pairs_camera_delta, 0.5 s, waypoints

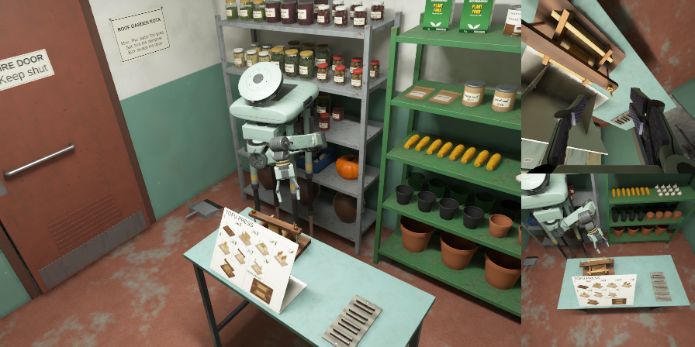R 129 108 1758, 18 97 16, 98 -18 -4, 70. Base. Camera 2105, -10 -84 -53

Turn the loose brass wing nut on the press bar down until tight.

done
